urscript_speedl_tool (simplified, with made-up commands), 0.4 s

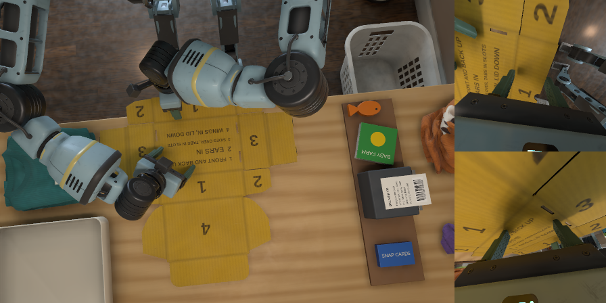R -136 924 115, 28 82 50, -87 0 49, 89. L -135 915 269, 3 99 -15, -10 15 98, 61. Base. Camera 942, 0 99 15, 100 0 0

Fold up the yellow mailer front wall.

right: speedl(in_tool([0.000, 0.000, 0.000, 0.00, 0.00, 0.00]), a=5)
right: rq_move(47)
left: speedl(in_tool([0.003, -0.036, -0.076, 0.58, 0.00, 0.02]), a=5)
left: rq_move(121)
set_base([0.000, 0.000, 0.000])
